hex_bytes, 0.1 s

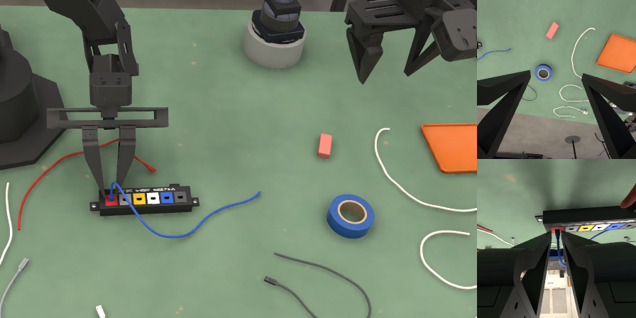R -62 694 571, 12 68 -72, 99 0 17, 12. L 270 533 669, 3 100 -3, 93 -2 37, 66. Camera 1528, 11 73 68, 99 -15 0

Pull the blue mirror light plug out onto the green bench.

7FF8067FE7FB7FD7FAE88800800800800800800000
